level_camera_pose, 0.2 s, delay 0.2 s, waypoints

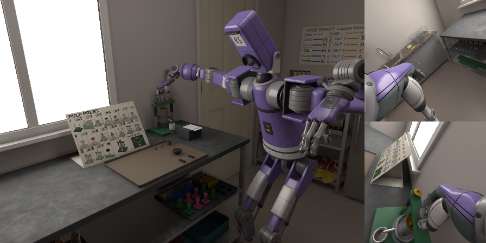R -148 379 1815, 0 100 0, -99 0 -13, 28, tips 15 24 124, 23 67 125, 6 66 125, -10 41 66. L 369 289 687, 0 100 0, 84 0 55, 96, tips 15 12 123, 21 -106 124, 4 -106 125, -13 -107 122. Base. Camera 611, -1 29 96, 100 3 0
R463595704500600500401500487028t500500500i500500500m500500500r500500500 L592572422500600500584500555096t500500500i500500500m500500500r500500500 B500500500

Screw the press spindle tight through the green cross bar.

R463595704500600500412500547010t501521495i499491497m500491496r500500496 L593572422
